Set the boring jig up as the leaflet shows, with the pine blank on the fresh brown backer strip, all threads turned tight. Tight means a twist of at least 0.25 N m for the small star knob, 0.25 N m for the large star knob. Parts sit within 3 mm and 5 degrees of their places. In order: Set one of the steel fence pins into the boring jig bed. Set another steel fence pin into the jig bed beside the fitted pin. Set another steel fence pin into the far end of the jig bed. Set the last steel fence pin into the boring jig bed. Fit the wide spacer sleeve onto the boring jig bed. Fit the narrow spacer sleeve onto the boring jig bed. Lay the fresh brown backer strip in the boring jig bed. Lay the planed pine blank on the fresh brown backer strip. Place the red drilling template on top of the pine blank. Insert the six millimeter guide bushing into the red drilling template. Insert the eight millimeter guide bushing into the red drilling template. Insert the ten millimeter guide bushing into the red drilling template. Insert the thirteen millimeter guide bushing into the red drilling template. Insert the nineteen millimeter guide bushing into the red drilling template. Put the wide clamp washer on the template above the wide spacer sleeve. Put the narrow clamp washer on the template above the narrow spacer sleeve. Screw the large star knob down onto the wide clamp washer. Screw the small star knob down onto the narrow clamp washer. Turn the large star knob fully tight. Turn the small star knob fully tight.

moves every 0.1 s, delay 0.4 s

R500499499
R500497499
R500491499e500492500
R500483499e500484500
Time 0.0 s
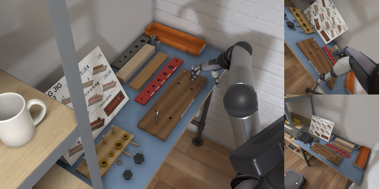C548 R567717462500600500408500540080t513490603i518589604m503590605r489590602e570658385

R499474499e500476500
R499467499e500473499
R499467499e500472499
R500468499e500472500
R500471499e500472500
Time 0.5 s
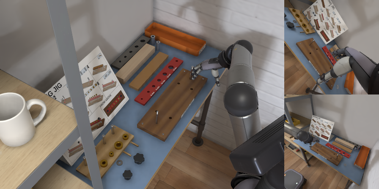C548 R567713462500600500408500540080t513490603i518589604m503590605r489590602e570654385

R500473499e500472500
R500473499e500472500
R500472499e500472500
R499472499e500472500
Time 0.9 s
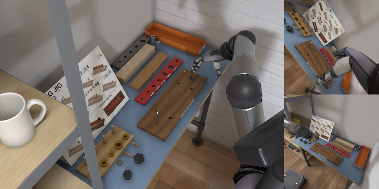C548 R566703462500600500408500540080t513490603i518589604m503590605r489590602e570645385

R499474499e500472501
R499480499e500474501
R500488499
hold
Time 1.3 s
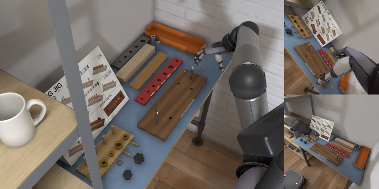C548 R567694462500600500408500540080t513490603i518589604m503590605r489590602e570636385

hold
hold
hold
R497499498500499500500
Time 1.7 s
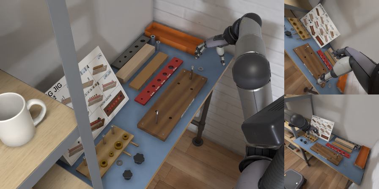C548 R566688462500600500408500540080t513490603i518589604m503590605r489590602e571630385

R491501499501497501500
R482504499501494503500
R471507500502491505500e495503507
R459511499502487508500e492505510
R448514498502483510500e490507512
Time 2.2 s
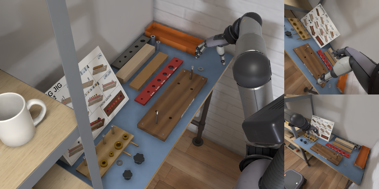C548 R566688462500600500408500539080t513490603i518589604m503590605r489590602e570630385

R437517495503480513500e489509514
R427519491503478517500e488510516
R420521485504477521500e486512517
R413521479504477525500e485514519
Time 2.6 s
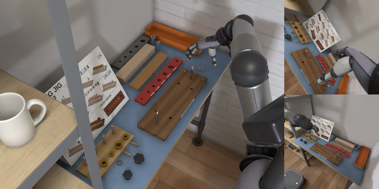C548 R554692462492600501404492527080t513490603i518589604m503590605r489590602e568631388

R408520473503477528500e485516520
R405518467502479532500e484518521
R405514461502482536500e484520522
R407508457501487539500e483522522
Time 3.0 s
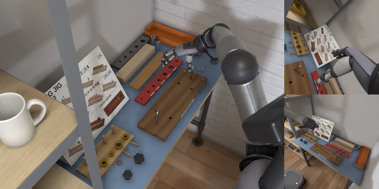C548 R529698459472596501404472502080t513490603i518589604m503590605r489590602e564635393

R411502456499493542500e484524522
R417495457497500543500e484526522
R425490461494507543500e485528521
R434486468492515541500e486529521
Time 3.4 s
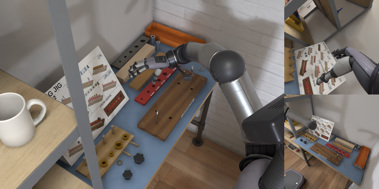C548 R497703448440580494422440481080t513490603i518589604m503590605r489590602e559641400

R444484476489523538500e487529520
R454484486486530533500e489530520
R464487496482535526500e490530519
R475494506478539519500e492530518
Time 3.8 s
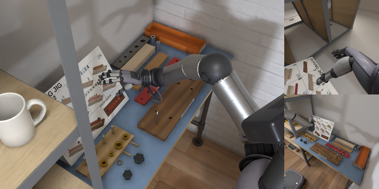C548 R470700436410543494458410486080t513490603i518589604m503590605r489590602e554649406

R484501513475541511500e494529517
R492511516471542502500e496528516
R499519517469540494500e497527515
R505528516467537487500e499526515
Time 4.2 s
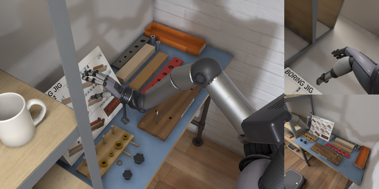C548 R456695434404513523490401512080t513490603i518589604m503590605r489590602e550659412

R510535513466533481500e501526515
R513540510466528475500e502527515
R516543506466522471500e504527515
R518542503467516468500e506527515
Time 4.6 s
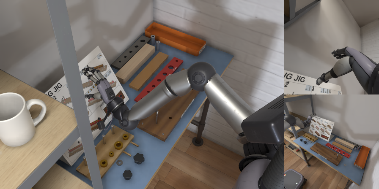C548 R455700442423528557502411546080t513490603i518589604m503590605r489590602e549668418

R519540500468509468500e507525514
R519536498469504469500e508523513
R518531496471499472500e509521512
R518526495473497476500e509520511
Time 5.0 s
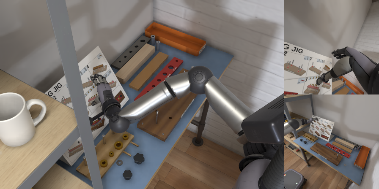C548 R461715445454568557497435576080t513490603i518589604m503590605r489590602e551676422

R516521495476495480500e510518510
R515516495479494483500e508515508
R512512495482493487500e508512507
R510508496485494490500e508511506
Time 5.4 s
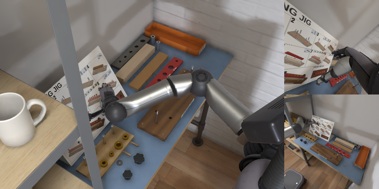C548 R468727443482594530483467593080t513490603i518589604m503590605r489590602e553684426

R507505496488495493500
R505503497492497496500
R503501498496498498500
hold
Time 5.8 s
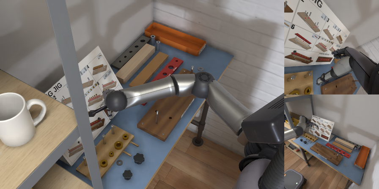C548 R472733441496600507473492596080t513490603i518589604m503590605r489590602e556688429

hold
hold
hold
hold
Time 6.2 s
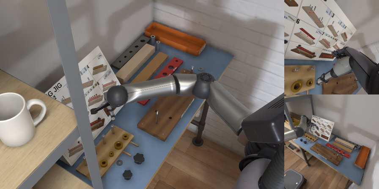C548 R474734441500600500470500595080t513490603i518589604m503590605r489590602e557689430

R501498498
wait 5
Ri501500500r500489501
R501499498m501500500r500467495
Ri502500500m502500500r501449473
Rr502458459
Rr502480461
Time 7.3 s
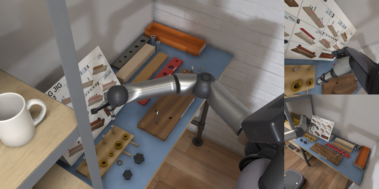C548 R474733441500600500470500595080t513490603i518589604m503590605r489590602e557689430

hold
hold
Rr500500497
hold
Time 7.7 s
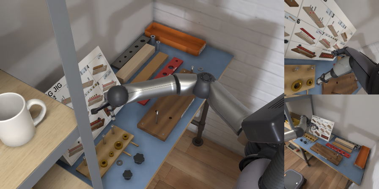C548 R474733440500600500470500595080t513490603i520589604m505590605r491535570e557689430

B500499500
B500498500
hold
hold
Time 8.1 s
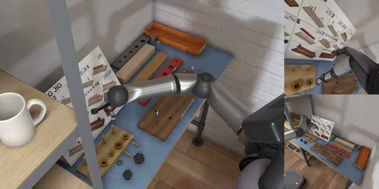C548 R474733440500600500470500595080t513489603i520589604m505590605r492534555e557689430

hold
hold
hold
hold
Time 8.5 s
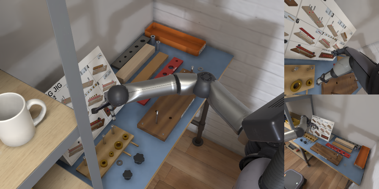C548 R474733441500600500470500595080t513489603i520589604m505590605r492534555e557689430

R500511499t500505501i500492501m500495500
R500525499t500512501i500485501m500488500
R499542498t500512501i500487500m500488500
R499552498t500512500i500489500m500488500
R499551498t500512500i500488500m500488500
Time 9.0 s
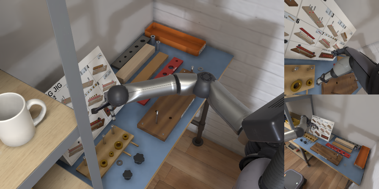C548 R474733441500600500470500595080t513490603i520588604m505589605r492534555e557689430

R500542499t500512500i500488500m500488500
R500526499t500512500i500488500m500488500
Rt500511500i500495500m500489500
Rt500503500i500496500m500495500
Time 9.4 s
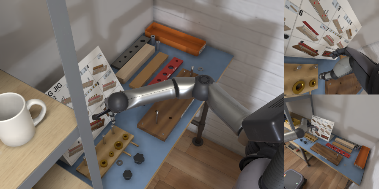C548 R474747441500600500470500595056t513504605i520571605m505575605r492534555e556695430

Rt500503500m500496500
Rt500503499i500497499m500498499
Rt501513497i499493498m500493498r500500498
R501502498t500502500i500499500m500499500r500499500
